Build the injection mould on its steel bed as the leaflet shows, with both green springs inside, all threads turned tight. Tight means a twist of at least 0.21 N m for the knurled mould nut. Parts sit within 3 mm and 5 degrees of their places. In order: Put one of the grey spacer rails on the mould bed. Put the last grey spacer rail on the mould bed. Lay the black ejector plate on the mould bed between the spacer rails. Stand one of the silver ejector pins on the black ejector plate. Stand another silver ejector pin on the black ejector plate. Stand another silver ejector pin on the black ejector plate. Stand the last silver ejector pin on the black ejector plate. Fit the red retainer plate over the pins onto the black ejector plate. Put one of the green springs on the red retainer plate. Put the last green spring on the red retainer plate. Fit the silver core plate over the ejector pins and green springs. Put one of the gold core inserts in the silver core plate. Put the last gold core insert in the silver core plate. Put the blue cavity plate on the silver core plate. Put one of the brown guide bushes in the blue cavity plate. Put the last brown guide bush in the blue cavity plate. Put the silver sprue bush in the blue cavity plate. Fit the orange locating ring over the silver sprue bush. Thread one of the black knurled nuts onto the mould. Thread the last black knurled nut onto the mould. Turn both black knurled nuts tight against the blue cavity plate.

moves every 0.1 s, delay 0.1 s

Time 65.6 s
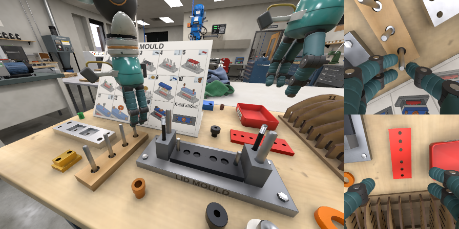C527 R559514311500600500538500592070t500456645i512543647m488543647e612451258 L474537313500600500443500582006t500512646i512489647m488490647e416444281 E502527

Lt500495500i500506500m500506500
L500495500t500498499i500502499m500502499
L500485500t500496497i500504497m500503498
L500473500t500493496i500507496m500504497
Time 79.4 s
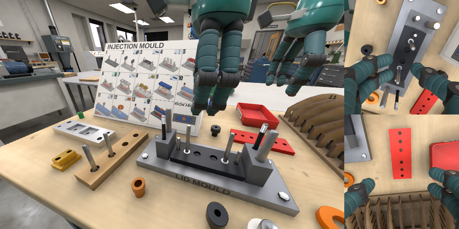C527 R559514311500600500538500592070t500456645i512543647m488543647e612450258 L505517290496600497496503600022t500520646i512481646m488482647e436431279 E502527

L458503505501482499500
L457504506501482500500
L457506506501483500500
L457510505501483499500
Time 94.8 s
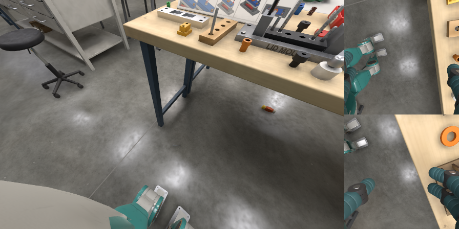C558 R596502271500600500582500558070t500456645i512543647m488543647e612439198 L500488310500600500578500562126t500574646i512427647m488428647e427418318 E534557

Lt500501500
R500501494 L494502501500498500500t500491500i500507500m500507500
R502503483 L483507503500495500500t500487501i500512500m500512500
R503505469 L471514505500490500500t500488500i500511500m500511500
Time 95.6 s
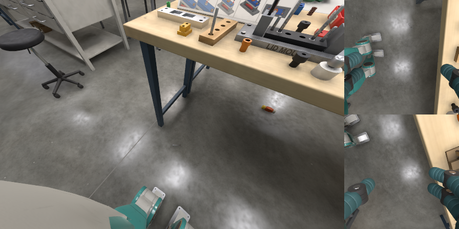C558 R598506250501600500582499558070t500456645i512543647m488543647e614438174 L483501313500600500562499579098t500559646i512445647m488444647e409426317 E534557

R505523453 L490554503500487500500t500493500i500512497m500511498e502516507
R505532461 L497555501500488500500t500493500i500512493m500511494
R503542472 L500556501500489500500t500492500i500512487m500512488
R501549484 L500556501501490500500t500492499i500512487m500513486
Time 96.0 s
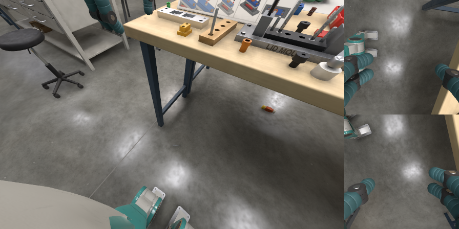C558 R599518231500600500582500558070t500456645i512543647m488543647e611440160 L479524314500600500546500589075t500551646i512460642m488459643e413435321 E534557

R501552494e505515509 L500556501501490500500t500491495i500511490m500511489
R501553499 L500555500500489500500t500491491i500510495m500510494
R500554500 L500555501500489499500t500490488i500509498m500510498e518531509
R500554500 L499555501501489499500t500488488i500505500m500511500e518533508
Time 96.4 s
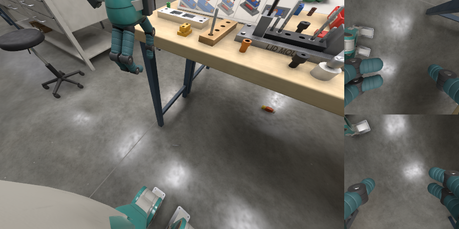C558 R599540228500600500582500558070t500456645i512543647m488543647e614448165 L479549314500600499531501595050t500540640i512473631m488473631e421448326 E534557

R500554500 L499556500501489500500t500490492i500505500m500505500e517537506
R500552500 L500555500501490500500t500492496i500505500m500505500e515539503
R500553500 L500555500501490499500t500494499e514540500
R500554500 L500555500500489499500t500495500i500503500e513541498
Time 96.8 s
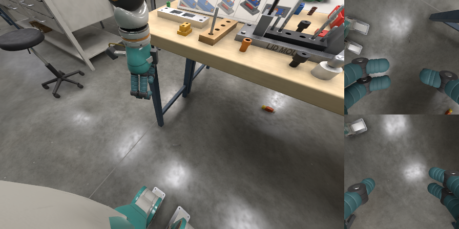C558 R599563228500600499582500558070t500456645i512543647m488543647e616461172 L479573314500600500515500599031t500528630i512480631m488480631e428464327 E534557

R501552501 L500553501500489500500t500495500i500499500m500500499e512541495
R500545500 L500548500500491500500t500497499i500501499m500501499e510537494
R500535500 L500537500501493499500t500498500i500501500m500500501e507529494
R500523499 L499524500501495499500t500499499i500501500m500501500
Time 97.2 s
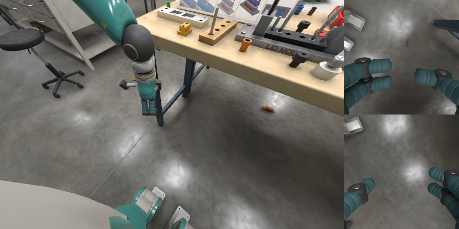C558 R599584228500600499582501558070t500456645i512543647m488543647e615474178 L479594314500600499500501600024t500523629i512481630m488482630e433480325 E534557

R501509500 L500509501t500497499i500502500m500502500
Lt500499500i500500501m500501500
Lt500497499i500502499m500502499
Lt500498501i500499500m500499500
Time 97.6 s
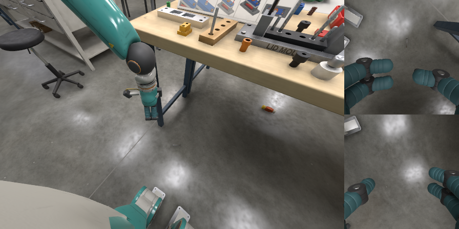C558 R599588228500600500581500558070t500456645i512543647m488543647e614476179 L479598314501600500497500600020t500520629i512483630m488483630e433482325 E534557

E494493
Li500499501 E474471
E446440
E421412
E412402
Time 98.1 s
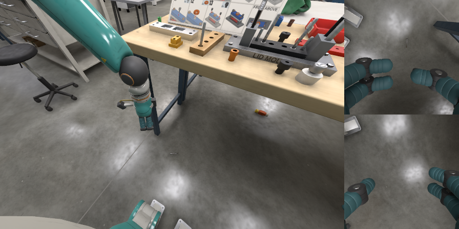C549 R599591240500600500573500568070t500456645i512543647m488543647e620479193 L468601308500600500484500599020t500519630i512482631m488482630e421485313 E527549

E423414
E450444
hold
hold
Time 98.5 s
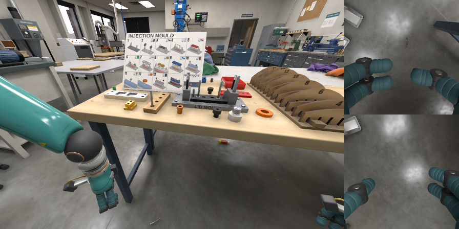C529 R591599266500600500549500587070t500456645i512543647m488543647e625487228 L446609293500600500455500589020t500519630i512482631m488482630e399493283 E509529

hold
hold
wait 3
R500503499 L500503498499500500500
R499507498499500500500e502507501 L500507497e495512498
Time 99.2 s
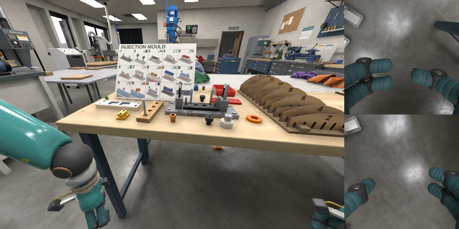C528 R590600268500600500548500588070t500456645i512543647m488543647e625487230 L444610291500600500453500588020t500519630i512482631m488482630e398494281 E508528

R499511497e504513501 L499511496499500500500e490520497
R500514497499500500500e506516501 L499515496499500500500e488525499
R501515499e507517502 L500515500500500500500e489525501
R500519499e507521503 L500519499e489529502
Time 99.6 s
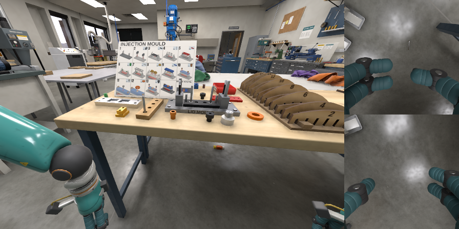C528 R590600267500600498548502588070t500456645i512543647m488543647e627489231 L444610290500600498453502588020t500519630i512482631m488482630e394498280 E508528

R500520500500500500500e507523503 L500520500500500500500e488532501
R500522501e506525503 L500522500e489534500
R500525501e505527502 L500525501e491535499
R500525501e504528501 L500526501e493535498
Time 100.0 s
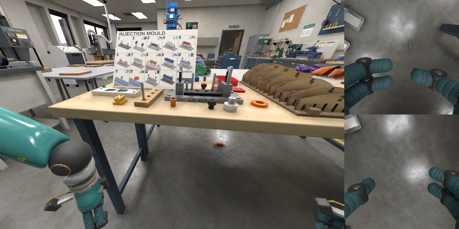C528 R590598267500600498548502588070t500456645i512543647m488543647e630487234 L444608290500600498453502588020t500519630i512482631m488482630e390500281 E508528

R500521501e504524501 L501522502e494530499
R501520501e504523501 L500521501e494528499
R500520502e503522500 L500519501e494527499
R499521501e503523500 L500520500e495527498
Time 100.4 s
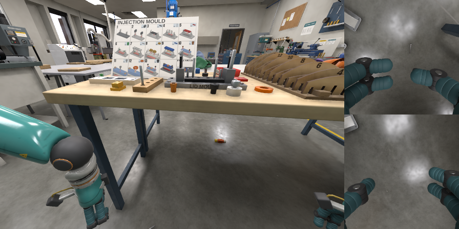C528 R590596269500600498548502588070t500456645i512543647m488543647e631486235 L444606292500600498453502588020t500519630i512482631m488482630e387501282 E508528

R500520501e503522500 L501520501e496527498
R500520501e502521500 L500521501e496527498
R500519500501500500500e502521500 L500520501e496525498
R501520501e502521499 L500520501501500500500e497525498
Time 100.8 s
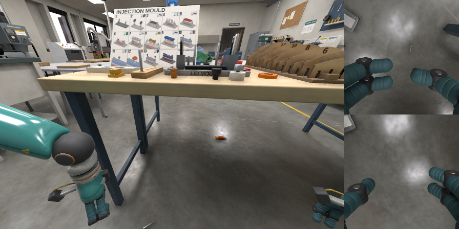C528 R590594271500600498548502588070t500456645i512543647m488543647e633485237 L445604294500600498453502588020t500519630i512482631m488482630e386502283 E508528

R501520501e502521500 L500519501e497524498
R500522500e501523500 L500521500e498526497
R499520501e501522500 L501521500e498525497
R500520500e501521500 L501520500e498524498
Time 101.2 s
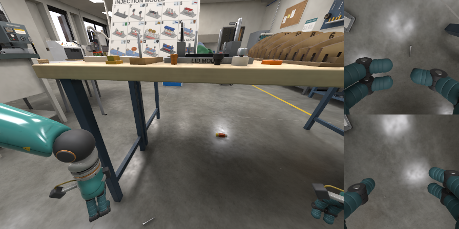C528 R591594272500600499548501588070t500456645i512543647m488543647e633485238 L445604295500600499453501588020t500519630i512482631m488482630e385504283 E508528

R500521501e501522500 L500521500e498525497
R500521500e501521500 L500521501e498524497
R500520500e501520501 L500520500e499523498
R501519500e501520500 L500519500e499523498
